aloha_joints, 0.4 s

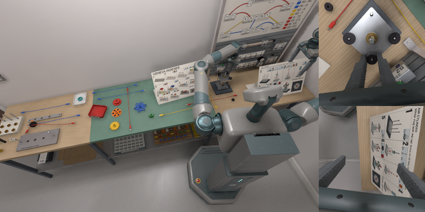R joints 152 63 -129 100 -62 105 -59, 484 -473 346, 0 0 -100, 100 0 0, 128. L joints 97 -1 -88 63 -85 95 -143, 672 -94 155, 0 0 -100, 47 88 0, 26. Torso joints 610. Base. Camera -378 445 1192, 58 6 -82, -2 -100 -8
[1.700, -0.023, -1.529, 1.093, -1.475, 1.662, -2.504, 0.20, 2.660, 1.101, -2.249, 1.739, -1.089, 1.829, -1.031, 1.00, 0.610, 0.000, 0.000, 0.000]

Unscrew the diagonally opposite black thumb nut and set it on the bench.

[1.707, -0.026, -1.541, 1.088, -1.464, 1.656, -2.018, 0.00, 2.660, 1.101, -2.249, 1.739, -1.089, 1.829, -1.031, 1.00, 0.610, 0.000, 0.000, 0.000]
